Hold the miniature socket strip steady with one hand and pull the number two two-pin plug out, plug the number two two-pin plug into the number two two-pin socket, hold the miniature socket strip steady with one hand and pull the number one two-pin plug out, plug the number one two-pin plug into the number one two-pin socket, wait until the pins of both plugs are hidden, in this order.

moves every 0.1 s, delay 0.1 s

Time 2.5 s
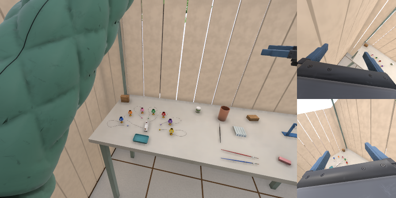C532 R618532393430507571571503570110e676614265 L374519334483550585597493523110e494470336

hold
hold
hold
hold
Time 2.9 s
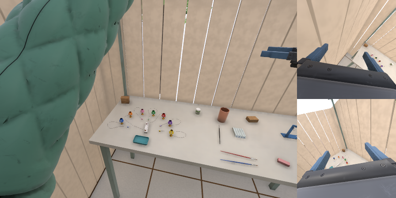C532 R618533393430507571571503570110e676614265 L374520334483550585597493524110e494470336

R493503501498500500460 L498500508499504508460
R486509503496499500460 L499500519498508517460
R479516507493499500460 L501502533497512527460
R476520509491499501460 L503504541496516534500
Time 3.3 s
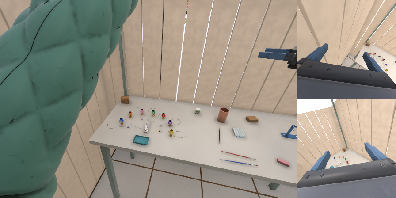C532 R615535394429509570571505570098e676614266 L374520339482549585598505518110e496473339

R473523509490499501460 L504506545495518538460
R472523507490499500471 L504507544495518538460
R472522506490499500500 L503508541495518538479
R472523506490499500500 L504510540495518538500
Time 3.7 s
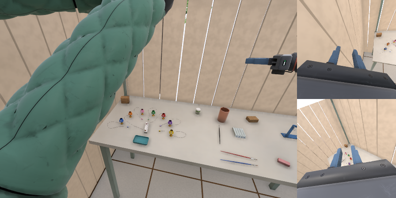C532 R605545398428518568570515570028e675614268 L376522356478545587584554493030e504492347

R473524506490499501500 L504511539496518538500
R474523506490500501500 L505511539496518538500
R473523507490500500500 L505511537495517538500
R473523507490500500500 L505511536495517539500
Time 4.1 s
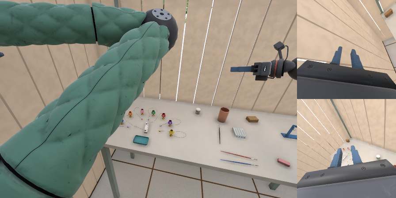C532 R594556401427526564569526568028e672615272 L378527374478539589538588471028e509514356

R473524506489499501500 L506512535495518539500
R473524506489500501500 L506513533495518539500
R473523507490500500500 L507513531495517538500e505565506
R473523506490500500500 L509514529495517538500e504566503
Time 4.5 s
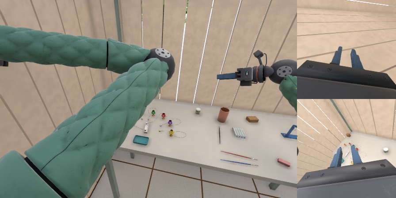C532 R583567404427535558568537563028e669616277 L381532389480535592476589461028e510541362

R473523506490500500500 L512515528495517538500e503570500
R473523506490500500500 L514518527495517538500e500572497
R474523507490500500500 L516519526495518538500e499570494
R473523506490500501500 L519522525495518539500e498571489
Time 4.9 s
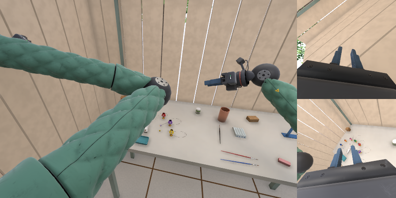C532 R573576407427543553568546557028e665617283 L387538401484533593425557467028e509566364

R472523505491501501500 L522525523495519538500e498572485
R473524505491501500500 L526528520495519538500e498572480
R473523505490501500500 L529530518495519537500e497571476
R474523505490501500500 L532533516495520536500e496570472
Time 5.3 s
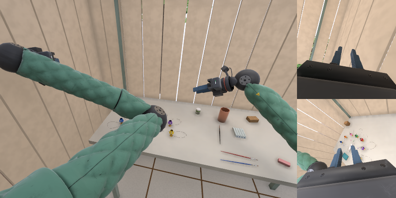C532 R562588410426549547568555549028e659619288 L397550411491534594401504489028e507596359

R472523506490501500500 L536537514494521537500e495571467
R473523506490501499500 L539539511495522536500e494569463
R474523505491501500500 L542541507496523535500e493567459
R474523504491501500500 L544542504496523535500e491564456
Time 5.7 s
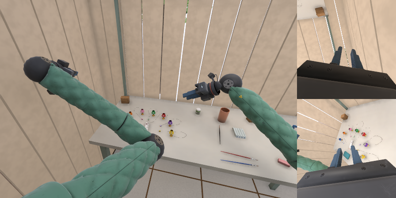C532 R551598412427556540568561540028e653621295 L412565418499539592414453519028e504624346

R476522504491501500500 L542538501497521531500
R480517503493501499500 L536531500498519525500e474556461
R481517503493501499500 L537532498498519525500e465557460
R478519504492501500500 L542535497498521528500e468551457
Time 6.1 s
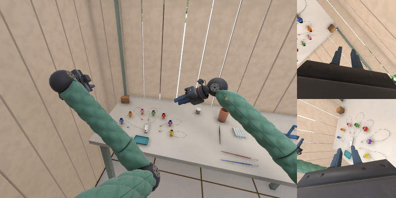C532 R541608414428560534569566531028e646623300 L430582419507546589453423543028e498649329

R474523505491501500500 L552539495499525532500e472547453
R475524505491502500500 L555539495499526533500e470541455
R475524505491502500500 L556538494500526532500e467535459
R475524505490502500500 L556536494501527533500e462530464
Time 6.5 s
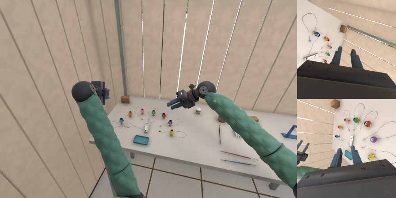C532 R531619417428564526569569520028e637626306 L454600418514554583514416552028e482673306

R474524505491502499500 L555535494501527533500e458525471
R474524504491502499500 L553535495502526533500e454520479
R474524504491502499500 L550536495502526533500e452516485
R475524504491502499500 L547539495502526533500e450511490
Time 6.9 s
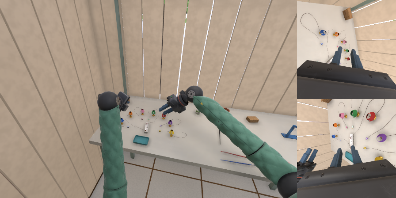C532 R522628419429568520570571510028e631628310 L475614416517560578563433538028e468680297

R475523504491502499500 L543541494502525534500e449506494
R477521502492502499500 L536541493502523531500e452503497
R480517501493502499500 L527535494502520526500e455499502
R484514501494502500500 L519531494501516521500e447494511
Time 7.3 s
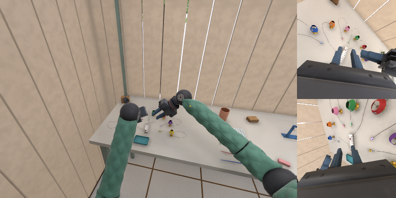C532 R512638421430571513571570498028e622630314 L493632413513566574595471509028e448684292

R488510501496501500500 L512524495501512516500e451491515
R492507500497501499500 L507517497500508511500e464491514
R495503499 L505510498500505507500e476491512
hold
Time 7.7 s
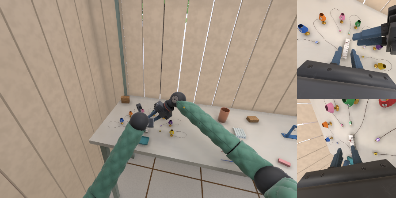C532 R506644422431572509571570492028e617630317 L500644411509569572599497490028e429682295

R500499499 L501499499500501501500
hold
hold
hold
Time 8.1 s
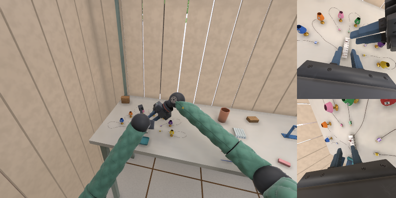C532 R505644422431572509572569492028e616631317 L500645411509569572599500488028e426681297

L500498499
R501497498 L501497499
L501496498
R501497498
hold
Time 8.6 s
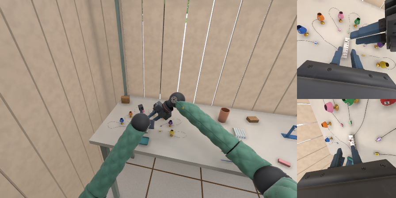C532 R506644421431572509572569492028e616631317 L500644411509569572599500488028e426681297

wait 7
R494504497500500501472 L500503499501500500488
R488510495 L500508498501499500500
R486515494 L499513498
R487516495 L499514498
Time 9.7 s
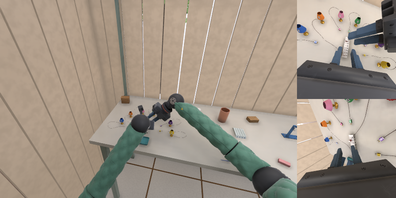C532 R503646421431571509571570492024e615632316 L500646411508569572599500489024e425681296

R491515496500500500500 L499512499e500503494
R495512497 L500509499
R499509498 L501506498
R500506498 L501504498
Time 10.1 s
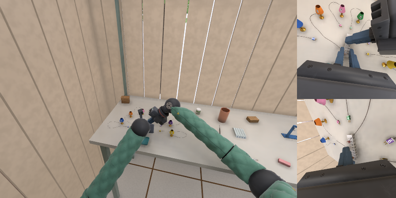C532 R499653419431571508571570491000e613635316 L500652411508569572599500489016e424682293

R501504499 L501502499
R501503499 L500501499
R501504499 L500500499
hold
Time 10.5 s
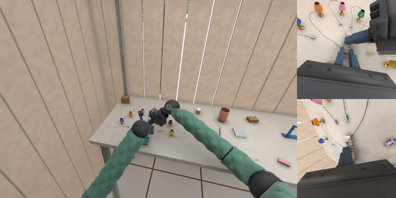C532 R499655420430571509571570492000e612636315 L500654411508569572599500489016e423683292

L501499500
L501498500500500500484
hold
hold
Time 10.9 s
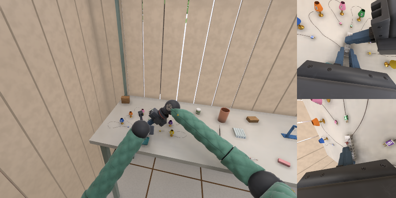C532 R499655420430571509570571491000e612636315 L500654411508569572599500489016e424683292

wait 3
L500497499
L500495500
L501492500
L501491500
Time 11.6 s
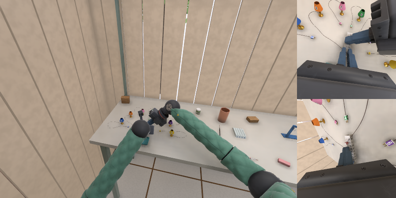C532 R499655420430571508570571491000e612636315 L500654411508569572599500489007e424682292

L501493503
L501497506
L501499505
L501500503
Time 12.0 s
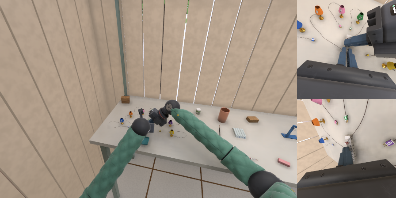C532 R499655420430571509570571492000e612636315 L500651413508569572599500489007e424682295

hold
hold
hold
L500499499e504500500
L500501499e504500500
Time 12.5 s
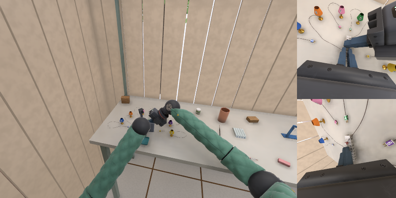C532 R499655420430571509570571492000e612636315 L500652414508569572599500489007e424681295

L501502499e503500500
L501503499e501500501
L500503499e501500501
L500504500e501500500
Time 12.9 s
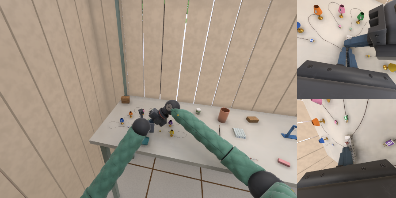C532 R499655420430571509570571492000e612636315 L500653414508569572599500489007e425682294

L500504500e502500500
L501503499
hold
L501500500
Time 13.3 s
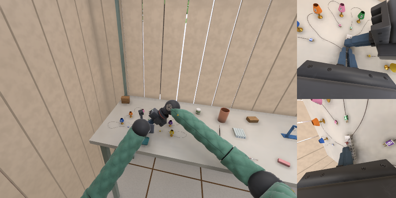C532 R499655420430571509570571492000e612636316 L500654414508568572599500489007e425682294

hold
hold
L500499499
hold
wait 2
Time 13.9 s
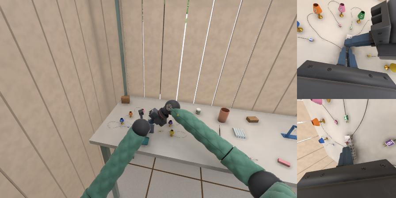C532 R499655420430571509570571492000e612636315 L500654414508569572599500489007e424682294

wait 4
L500498499500500500514
L500498499500500500509
hold
hold
R501502499
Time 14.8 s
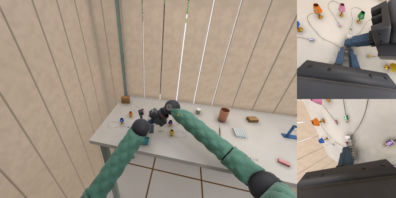C532 R499655420430571509570571492000e612636315 L500654414508569572599500489016e424682294

R501497499 L501495500502500500500
R500490500 L502492502504500500500
R501485503 L502491504505500500500
R501484507 L502492507505500500500
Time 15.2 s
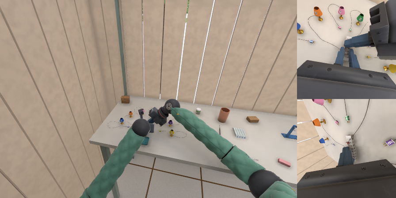C532 R499653420430571508571570491000e612635315 L500652414508566575599500489016e424682293

R502491512 L502494512504500500500
R502496517 L502497515504500500500e504497508
R503502518 L502499515e506498507
R503506515 L502502513
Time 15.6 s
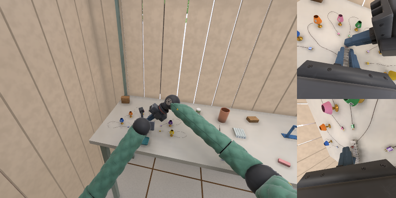C532 R500650426431571508571570492000e610632319 L501651420508562578599501489016e424681295

R503508509 L502502511
R501508503 L502504508
R500507499 L502503505
R501506498 L501502503
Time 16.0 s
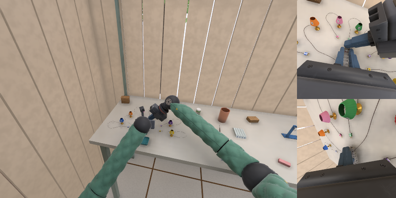C532 R500654429431571508571570491000e608631320 L501653424508562578599501489016e425680297

R501506498 L501501502
R501507498
L501500500
L500500500500500500484
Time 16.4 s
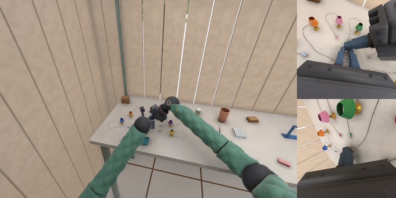C532 R500655430430571509570571492000e608632320 L501654426509561578599500489016e425680298

hold
hold
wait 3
L500496499
L500494499
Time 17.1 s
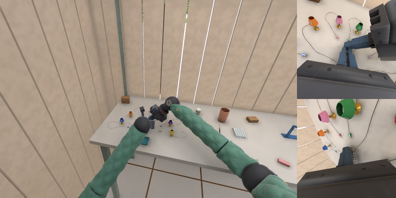C532 R500655430430570509570571492000e608632320 L501654426509562578599500489007e425680299

L500491499
L500488497
L500485493
L499489487e502502497
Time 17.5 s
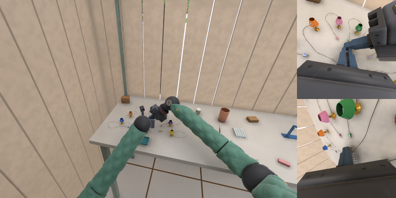C532 R500655430430570508570571492000e608632320 L501651425509562578599500489007e425680299

L499492481e501504491
L498494476e498505488
L498497474e495505486
L498501476500500500500e495505486
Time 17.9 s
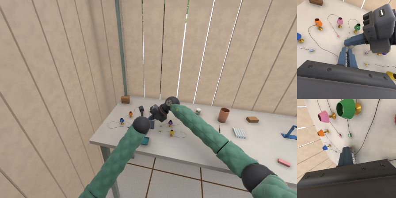C532 R500655430430570509570571492000e608632320 L500648418509561579599500489007e424681296

L499502482e496504489
L500504490e498503493
L500505496
L501507498
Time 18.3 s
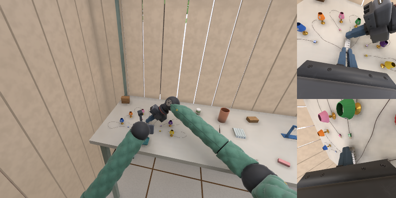C532 R500655430430570509570571492000e608632321 L500649411509561579599500489007e422683291

L501505499
hold
hold
hold
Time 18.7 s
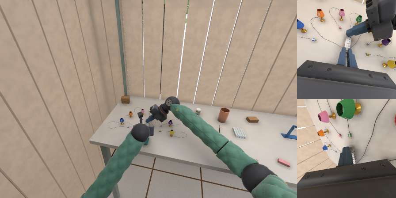C532 R500655430430570509570571492000e608632320 L500652411509561578599500489007e421683289

L500500499
L500501499
L500502499
L501502499
L501503499
